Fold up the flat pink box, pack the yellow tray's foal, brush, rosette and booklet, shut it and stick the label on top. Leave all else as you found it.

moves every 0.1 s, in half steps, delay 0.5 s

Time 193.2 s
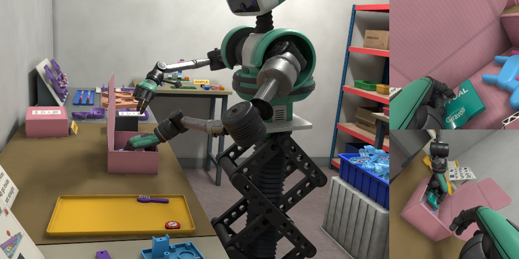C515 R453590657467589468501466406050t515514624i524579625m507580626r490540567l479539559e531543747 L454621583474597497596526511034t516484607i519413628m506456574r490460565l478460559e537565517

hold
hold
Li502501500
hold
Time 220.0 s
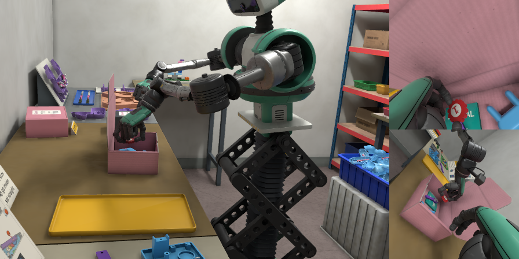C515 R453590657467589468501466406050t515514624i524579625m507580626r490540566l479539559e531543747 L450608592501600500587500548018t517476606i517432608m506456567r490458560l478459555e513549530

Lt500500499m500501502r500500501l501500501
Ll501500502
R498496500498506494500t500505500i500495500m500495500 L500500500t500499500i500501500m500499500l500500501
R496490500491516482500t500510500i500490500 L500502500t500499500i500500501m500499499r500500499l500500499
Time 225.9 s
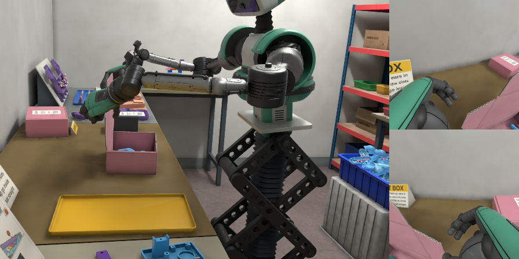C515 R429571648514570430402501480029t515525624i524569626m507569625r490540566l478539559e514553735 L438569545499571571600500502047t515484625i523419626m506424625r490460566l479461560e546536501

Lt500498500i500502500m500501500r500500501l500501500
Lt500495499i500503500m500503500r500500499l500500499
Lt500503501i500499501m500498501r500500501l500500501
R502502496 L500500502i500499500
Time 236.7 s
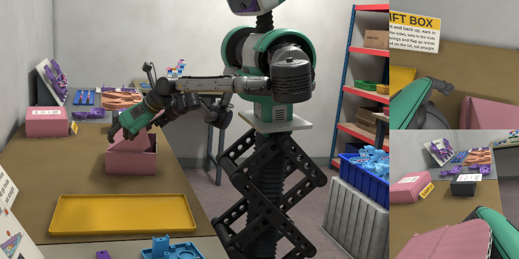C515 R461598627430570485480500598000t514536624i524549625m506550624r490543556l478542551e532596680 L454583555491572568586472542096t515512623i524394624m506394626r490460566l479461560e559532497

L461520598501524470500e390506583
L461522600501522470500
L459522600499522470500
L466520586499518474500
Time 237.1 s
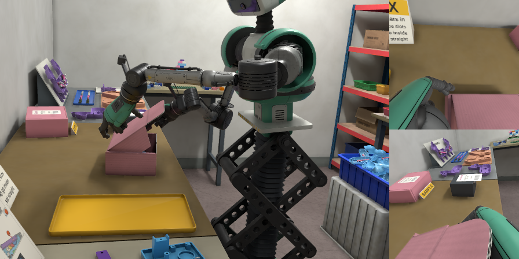C515 R461598627430570485480500598000t514536624i524550625m506550624r490543556l478542551e532596680 L447581567520568571584451523096t515512623i524394624m506394626r490460566l479461560e540532503

L482508551499510486500
R500504498 L495502514
Rt500515495
L500500496
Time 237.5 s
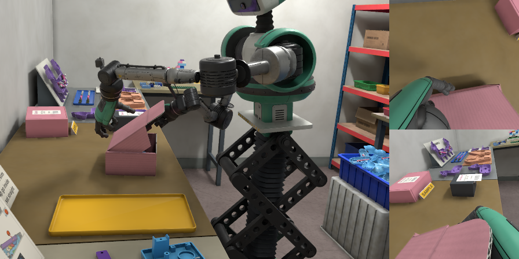C515 R461598627430570485480500598000t514536624i524549625m506550624r490543556l478542551e532596680 L440585587546560566574433509096t515512623i524394624m506394626r490460566l479461560e517534520

hold
hold
hold
L500502500
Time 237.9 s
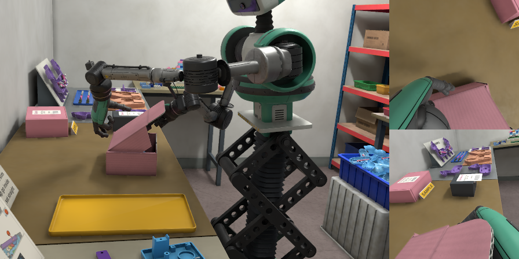C515 R461598627430570485480501598000t514536624i524550625m506550624r490543556l478542551e532596680 L437586596556555562567426504096t515512623i524394624m506394626r490460566l479461560e507536536

hold
hold
hold
L512522493498500504500
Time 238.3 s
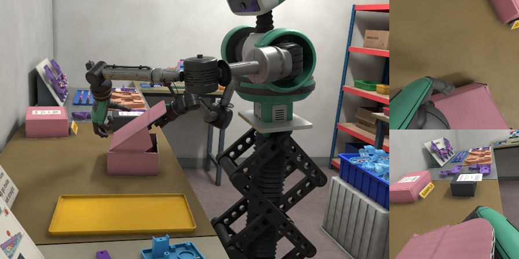C515 R461598627430570485480500598000t514536624i524549625m506550624r490543556l478542551e532596680 L437586596556555562568427505096t515512623i524394624m506394626r490460566l479461560e507536536

L523544487494498508500
L526548489492500510500
L516534497494502508500
L508518502496504504500e504498494
L504508502498502502500
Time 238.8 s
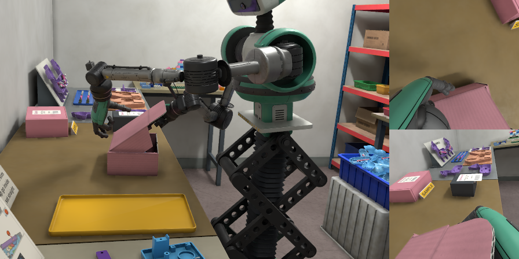C515 R461598627430570485480500598000t514536624i524550625m506550624r490543556l478542551e532596680 L437587596556555562568427505096t515512623i524394624m506394626r490460566l479461560e507536536

hold
L500500500
hold
Rt501515495 L502500502494504506500
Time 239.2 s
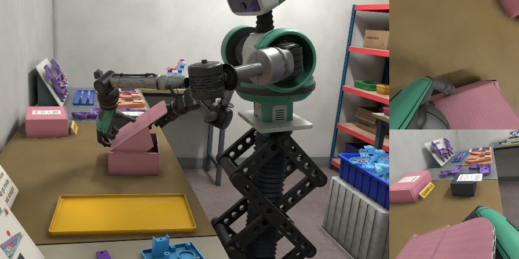C515 R461598626430570485480500598000t514536624i524549625m506550624r490543556l478542551e532596680 L441595594552561559572431508096t515512623i524394624m506394626r490460566l479461560e511539530

L506502504491508512500
L504502502492506510500
hold
hold
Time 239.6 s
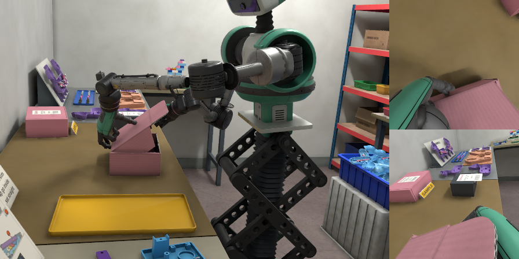C515 R461598627430570485480500598000t514537624i524550625m506550624r490543556l478542551e532596680 L442596594552562558573432508096t515512623i524394624m506394625r490460566l479461560e511538530

Lt499498501
R500502498502496500500t501511496i499497499
R500500498502486500500t500504499i500499500m500499500 Lt499497501
R502498496500476498500t500499500i500501500m500501500
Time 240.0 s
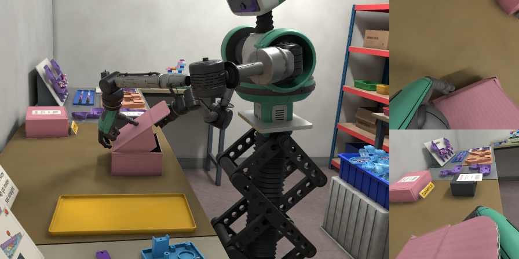C515 R461598627430570485479500598000t514537624i524550625m506551624r490543556l478542551e532596680 L442597594550568553577437508096t516514622i524394624m506394625r490460566l479461560e511537529

R502496496500480498500t500498500m500501500 Lt500497501
R502498498500490500500t500498500i500501500m500502500
Rt500499500i501506502m500503500
Rt500496499i499504499m500507500r500499501l500499501 Lt502496501
Rt500490500i500518499m500512501r500499502l500500503
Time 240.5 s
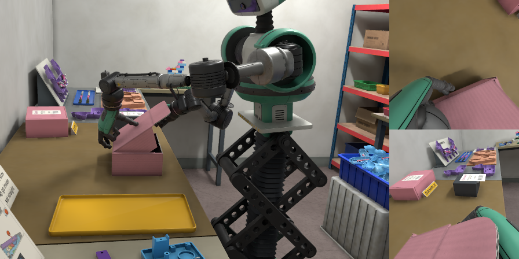C515 R461599626432571481473499596000t515536624i524551626m507551624r490543556l478542551e532596681 L442597594550568553577437508096t515514623i524394624m506394625r490460566l479461560e511537529

R502498500500498500500t500493500i500513498m500511501r500498506l500499504 Lt502496501
R514496505500484500500t501497500i500512499r500499504l501498506e527504523
R529496513500470500500t501501500i500503500r500499507e558506545
R537496516500462500500i500500501r500499505l500500502e567502561
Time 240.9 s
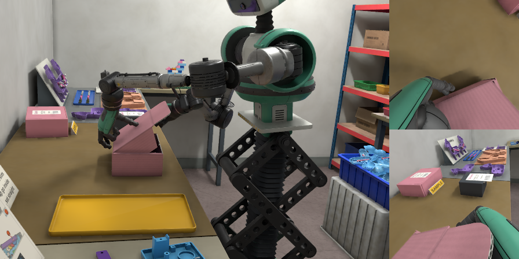C515 R461598626433571476466500594005t515533625i524553626m506554624r490543556l478542551e533596685 L442597594550568554577437508096t514513623i524394624m506394625r490460566l479461560e511537529

R535494516500460498500t500501500r500499503l500500502
R527488517499464488500r500500501 Lt499497500
R517482515501468480500r500500501 L500500500
R509478514501472474500l501499501 Lt499496501
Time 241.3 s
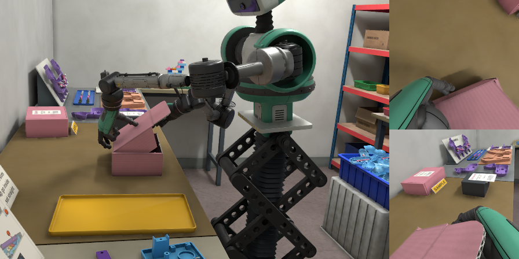C515 R463598626436571471459500591025t515526624i523567625m507566625r490541561l478540557e535597687 L442597594550568554577437508096t516512623i524394624m506394625r490460566l479461560e511537529

R505476514503476470500 Lt499496501
R503476514503478468500
R503476514502478466500 Lt498496501
R503474512502478466500e451494486
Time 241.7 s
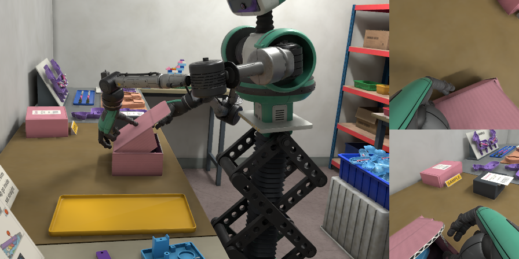C515 R470597628447573457439502579024t515527624i524567626m506566625r490540565l478540559e544596700 L442597594550568554577437508096t516511623i524394624m506394625r490460566l479461560e511537529

R504472510503476468500e432484501
R508472506505474470500e398450547
R516472501507472472500e385420573 Lt498497500
R524466499507470476500e399410567 L500500500500500502500
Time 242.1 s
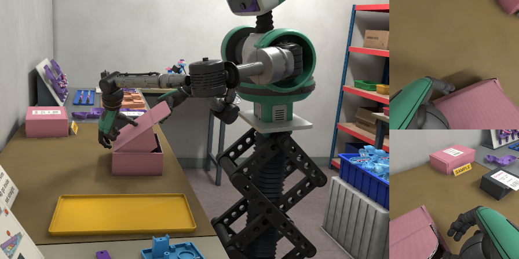C515 R472592631475583449426517565024t515527624i524566626m506566625r490540566l479539560e541595701 L442597594550568554577437508096t517510623i524394624m506394625r490460566l479461560e511537529

R532464493507466480500e420422544 Lt498497501
R541462482507464486500e431432523
R547462476508462490500e438438507 Lt498497501
R551462470508460492500e442442495 Lt499498500
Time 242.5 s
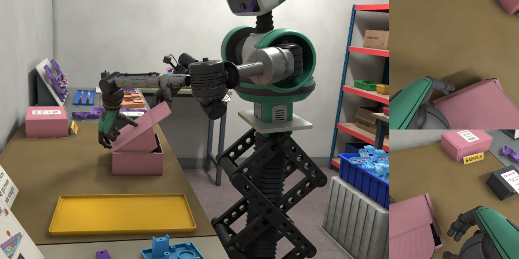C515 R475586633504587450421533551024t515527624i524566626m506566625r490540566l479539560e527590703 L442597594550568554577437508096t516509623i524394624m506394625r490460566l479461560e511537529

R550464466508460496500e443444481
R546468456508462500500e442448465
R540472446508462504500e442450449 Lt499497501
R529476431508464510500e441446435 Lt500497501
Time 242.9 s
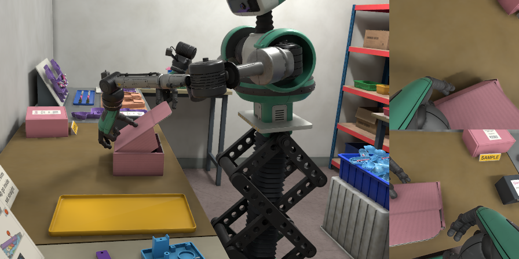C515 R482580632524587458416540536024t515527624i524566626m506566625r490540566l479539560e508574713 L442597594550568554577437508096t515509624i524394624m506394625r490460566l479461560e511537528

R520480419507464516500e445436429
R516484413505466520500e450428424 Lt500498500
R514486419505470520500e459430430
R508492450503480512500e478454455 Lt499500500
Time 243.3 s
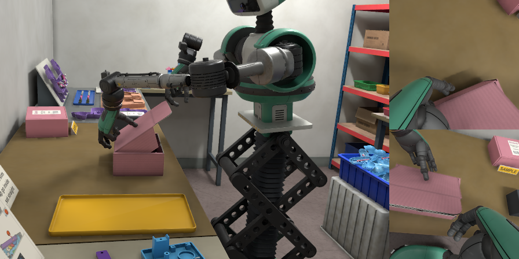C515 R494572624537589474409540511024t515527624i524566626m506566625r490540566l479539560e496562709 L442597594550568554577437508096t515508623i524394624m506394625r490460566l479461560e511537528

Lt499499500
R500500498
Lt499499500
hold
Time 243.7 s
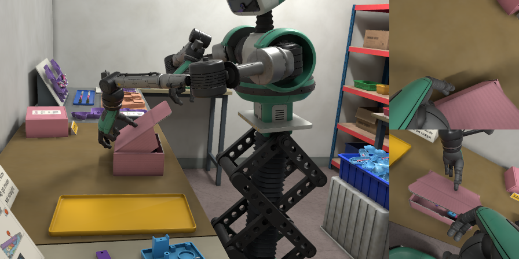C515 R498568608530595488405529489024t515527624i524566626m506566625r490540566l479539560e484549694 L442597594550568554577437508096t515508624i524394624m506394625r490460566l479461560e511537528

R498504498502500502500 L500500500
R488520491506498502500e496484496
R481534487508498502500e494472496
R488538491506498504500e494470502 L500500500502498498500t500499500
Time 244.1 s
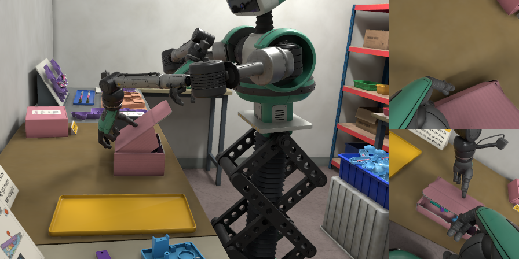C515 R498568604528596491405526484024t515527624i524566626m506566625r490540566l479539560e481543689 L442597594550568554577437508096t515509623i524394624m506394625r490460566l479461560e511537528

R496534498e498478504
R500532502500500504500e500494508 L498498500504498496500
R500532502498502508500e500506508 L498498500504498496500t500498501
R498540500497500514500m500502501 L498498500504498496500t500503500
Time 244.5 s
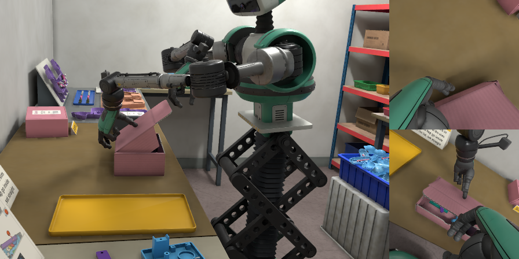C515 R496571603527596494405526484024t515527624i524566626m506566625r490540566l479539560e481542688 L442597594550568554577437508096t515509623i524394624m506394625r490460566l479461560e511537528

R494546498497500520500 L500500500504498496500t500505499
R490550498495500522500m500505501 L500500500502498494500m499505501
R486552497495502524500m500508502 L504502502502498494500m499508502
R478554497495502526500m500511503 Lt500501500i499503501m498511502
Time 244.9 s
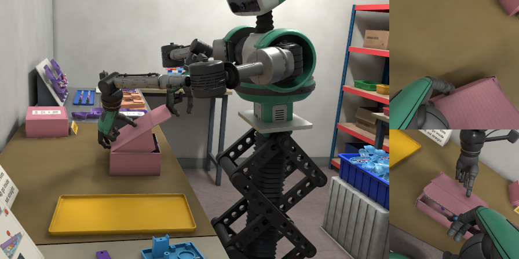C515 R495577602525597496404524484023t515527624i524566626m506565625r490540566l479539560e480537689 L442597594550566555576436508096t515508623i524394624m506393625r490460566l479461560e511538529

R470552495495500528500m500515504 Li499505502m497515503
R462550496495500528500m500519504e502510496 Li498508503m496518504
R458546496495502530500m501522505e502508492 Li497512505
R464538496495500532500m501520503e501508488 L512506505500502494500i498512504m496522505
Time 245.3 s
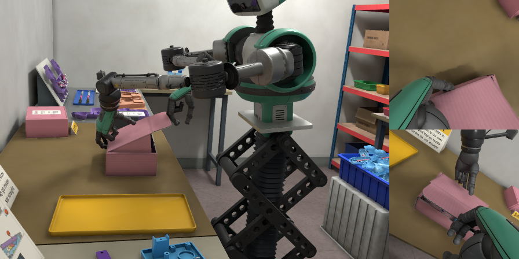C515 R494587602509599493402508483020t515527624i524566626m506558623r490540566l479539560e481540689 L441596593550564558575434508096t515512623i525391623m508385623r490460566l479461560e511538529

R474524495493500532500e501508482 L508504504498502498500m498520504
R480516495494500534500e501512480 L508502504498504500500t497493503
R484510495493500530500m500506501e505520484 L506502504498504502500t496490504i500504502m500515502
R490504496497500518500m500504501e504516494 Lt496487504i501497499
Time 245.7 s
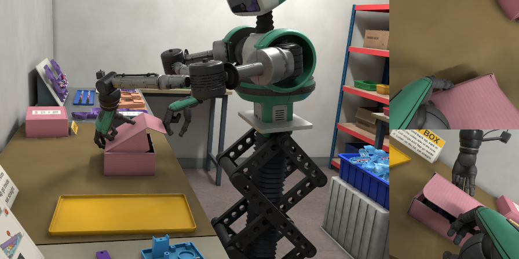C515 R489597601488599490402486484022t515527624i524566626m506562624r490540566l479539560e481543687 L441596593550564558575434508096t516514622i524391623m507386623r490460566l479461560e511538529

Rm500503501 Lt495486505i501495499m501511501
Rm500501501 Lt495484505i501494498
Rm500501501 Lt495484505m501510500
Rm500501501 Lt495484504m501509500
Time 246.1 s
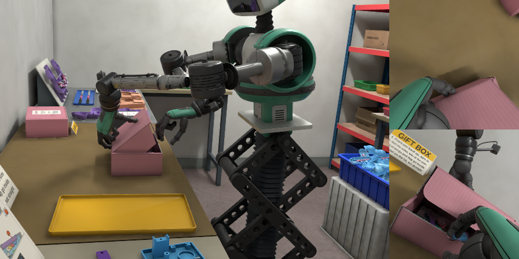C515 R483602600465592486409463484027t515528624i524566626m506573626r490540566l479539560e481545683 L442596594552564557574433508096t518520620i523400626m504396626r490460566l479461560e511538529

R498500500498498510500m501501500 L506504504494502508500t495485504m502508500
R496506500495496524500m501501500 L510506506489508517500m502507500
R496510500493498532500 L512508505483512523500m501507500
R498512500493498532500m500502500 L512508505481512525500t497490502m500506500
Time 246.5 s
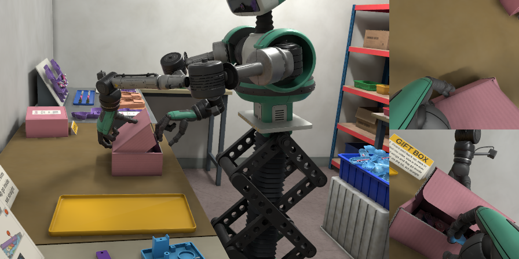C515 R482603600460590485411458485026t515527624i524566626m506571626r490540566l479539560e482548682 L442596594552564557574434507096t517517621i524396625m505397626r490460566l479461560e511538530

R500508500495500522500e507522488 L512510505479512527500
Re508522502 L512510505479512527500t497492502m500506501
Rm500503501 L510510506485508519500t498494501m500505501
R498498500500500500500 L506506504492504508500
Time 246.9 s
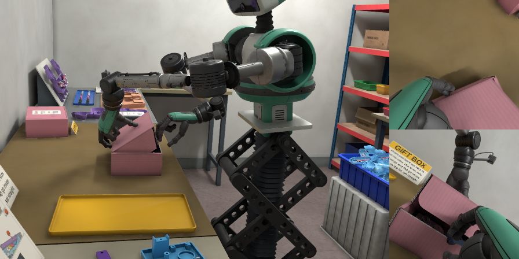C515 R482603600453587483414451484025t515527624i524566626m507568626r490540566l479539560e482548681 L442597594550569553578438508096t514510623i524394624m506397626r490460566l479461560e511537528

Lt498496501
Rm499503501 Lt498497501m500504501
Lt498498501
Rm500504502 Lt498498500
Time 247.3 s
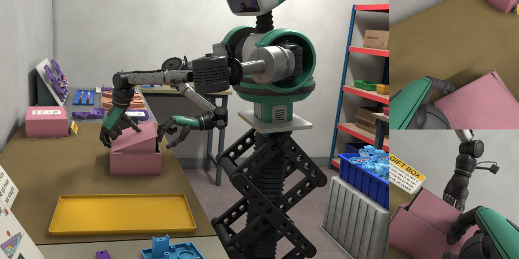C515 R481605600440578480423437486024t515527624i524566626m507566625r490540566l479539560e484553678 L444599595539585537589455509096t514508624i524394624m506396625r490460566l479461560e513534526

Lt498499500m500503500
Lt498500500
R498500500m500504501 Lt498501500m500502500
Lt498501499
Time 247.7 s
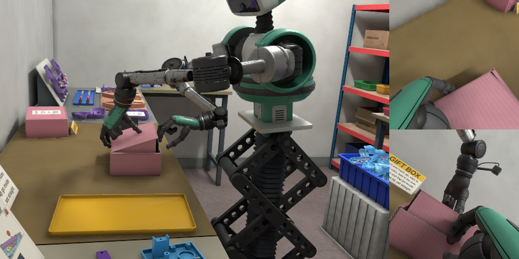C515 R481604600440577480424437486024t515527624i524566626m506565625r490540566l479539560e484553678 L444599595538586535590457509096t515508624i524394624m506396626r490460566l479461560e513534525

Lt498502499m500501500
hold
Rm500505501 Lt498503499
Rm500505500 Lt499503499m501500500
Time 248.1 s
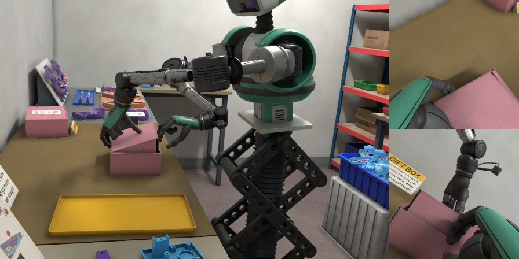C515 R481604600440577480424437486024t515527624i524566626m506566626r490540566l479539560e484553678 L444599595537586535590457509096t515509624i524394624m506396625r490460566l479461560e513534525

Lt499504498
hold
Lt498504498
Lt498505498m500499500
Lt498506497m499499500
Rm500505502 Lt498507497
Lt499505498
Rm500503501
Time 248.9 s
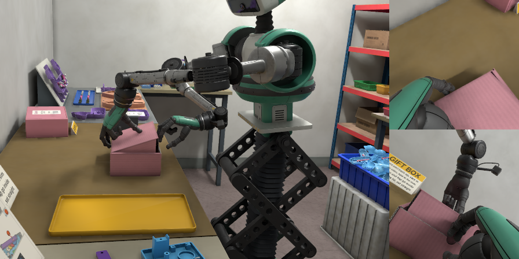C515 R481605600440577480424437486024t515527624i524566626m506566625r490540566l479539560e484553678 L444600595537586535590457509096t515511623i524394624m507395625r490460566l479461560e513534525

R502500500 L502502500498500502500m500501501
R512498499500502500500m500502501e506514500 L504506502492502508500t500501499e500488498
R522496503500504500500m500501501e512524499 L506508502489504513500
R522494509500504504500m500499500e510522498 L506508504485506517500
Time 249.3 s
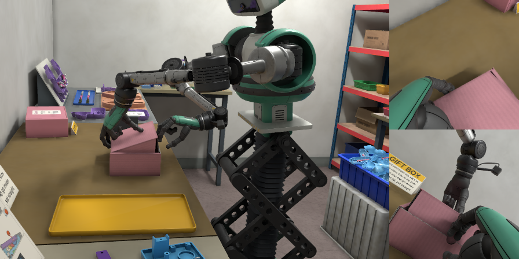C515 R481605600440577480424437486025t515527624i524566626m506568626r490540566l479539560e484553678 L444600595537586535590457509096t514516621i524394624m506393625r490460566l479461560e513534525

R521494513500502510500m500497499e510522504 L504508504485506517500t500499501
R519494513501500512500e525548525 L504508504485506517500t499497502
R515494521499502512500m500498499e538564550 L502506504485504519500m500500499
R506494546499502518500e537552568 L502510504481504521500
